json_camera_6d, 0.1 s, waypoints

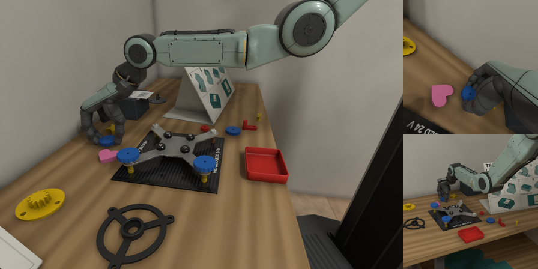R -263 9 595, -2 88 47, -99 -9 12, 39, tips 20 26 148, 32 83 150, 8 85 150, -13 52 67. Camera 317, 2 -88 -48
{"arm": {"position": [-0.263, 0.009, 0.595], "rotation": [-0.145, 0.465, -0.873, -0.989, -0.089, 0.117], "gripper": 0.039, "thumb": [0.020, 0.026, 0.148], "index": [0.032, 0.083, 0.150], "middle": [0.008, 0.085, 0.150], "ring": [-0.013, 0.052, 0.067]}}

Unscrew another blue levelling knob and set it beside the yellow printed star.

{"arm": {"position": [-0.263, 0.010, 0.595], "rotation": [-0.145, 0.466, -0.873, -0.989, -0.086, 0.119], "gripper": 0.025, "thumb": [0.019, 0.026, 0.148], "index": [0.032, 0.082, 0.150], "middle": [0.008, 0.085, 0.151], "ring": [-0.013, 0.052, 0.068]}}
